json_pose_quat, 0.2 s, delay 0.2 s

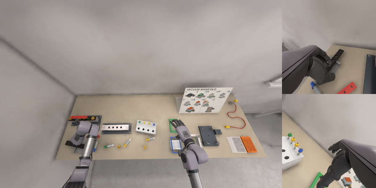R 325 -255 208, 33 9 -94, 91 25 34, 96, tips 15 -12 123, 26 105 124, 5 106 125, -16 106 122, -40 102 103. L 283 491 132, 16 19 -97, 77 -63 1, 28, tips 15 -25 124, 22 -68 125, 5 -68 125, -11 -40 66, -27 -38 59. Base. Head 0 62. Camera 224 0 968, 47 0 -88, 0 -100 0
{"right": {"position": [0.325, -0.255, 0.208], "rotation": [0.106, 0.599, 0.782, 0.137], "gripper": 0.096, "thumb": [0.015, -0.012, 0.123], "index": [0.026, 0.105, 0.124], "middle": [0.005, 0.106, 0.125], "ring": [-0.016, 0.106, 0.122], "little": [-0.040, 0.102, 0.103]}, "left": {"position": [0.283, 0.491, 0.132], "rotation": [0.052, -0.897, -0.425, -0.115], "gripper": 0.028, "thumb": [0.015, -0.025, 0.124], "index": [0.022, -0.068, 0.125], "middle": [0.005, -0.068, 0.125], "ring": [-0.011, -0.040, 0.066], "little": [-0.027, -0.038, 0.059]}, "base": [0.000, 0.000, 0.000], "head": [-0.001, 1.081]}

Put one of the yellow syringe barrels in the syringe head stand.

{"right": {"rotation": [0.107, 0.599, 0.782, 0.138]}, "left": {"position": [0.304, 0.472, 0.152], "rotation": [0.065, -0.922, -0.351, -0.152], "gripper": 0.029, "index": [0.022, -0.069, 0.126], "middle": [0.005, -0.069, 0.126], "little": [-0.027, -0.037, 0.059]}}
